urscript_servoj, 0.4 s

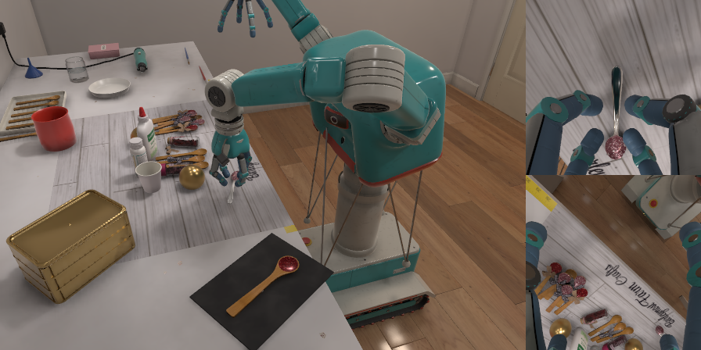R joints 155 69 -91 102 141 -104 -21, 352 -181 269, 0 0 -100, 0 100 0, 126, tips 0 -73 123, 72 0 123, 0 72 123, -72 0 123. L joints 139 63 -118 101 -55 72 72, 500 220 51, 0 0 -100, 93 38 0, 29, tips 0 22 123, 21 0 123, 0 -21 123, -21 0 123. Torso joints 167. Camera 656 960 599, -24 -78 -58, -95 30 0
servoj([2.7023, 1.1980, -1.5844, 1.7725, 2.4585, -1.8185, -0.3719]) # right
rq_move(0) # right
set_thumb([0.000, -0.073, 0.123]) # right
set_index([0.072, 0.000, 0.123]) # right
set_middle([0.000, 0.072, 0.123]) # right
set_ring([-0.072, 0.000, 0.123]) # right
servoj([2.4307, 1.0984, -2.0653, 1.7678, -0.9670, 1.2494, 1.2588]) # left
rq_move(196) # left
set_thumb([0.000, 0.022, 0.123]) # left
set_index([0.021, 0.000, 0.123]) # left
set_middle([0.000, -0.021, 0.123]) # left
set_ring([-0.021, 0.000, 0.123]) # left
set_torso([0.167])

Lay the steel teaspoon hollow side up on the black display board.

servoj([2.4201, 1.0940, -2.0666, 1.7672, -0.9732, 1.2394, 1.2597]) # left
rq_move(195) # left
